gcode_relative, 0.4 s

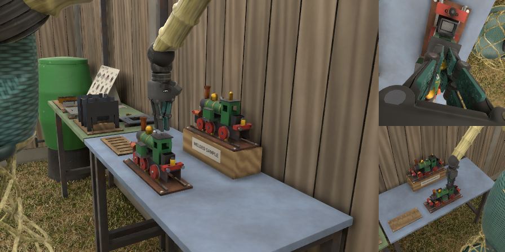R 562 -108 201, 1 0 -100, -96 28 -1, 8. Base. Camera -166 -903 484, 71 65 -26, 68 -73 2

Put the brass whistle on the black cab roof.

G91 G1 X0.2 Y-0.1 Z-7.5 A0.0 B0.0 C0.0 S0.0
